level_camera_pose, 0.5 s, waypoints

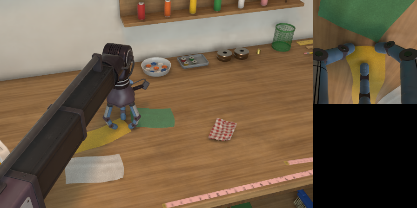R -109 766 911, 1 100 -1, 4 -1 -100, 41, tips 0 -29 146, 25 13 146, -25 13 146. Camera 1580, 0 60 80, 100 0 0
R473691478501600499504499400041t500500500i500500500m500500500

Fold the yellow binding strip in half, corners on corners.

R473692478501600499504499400000t500531486i464480478m535481480
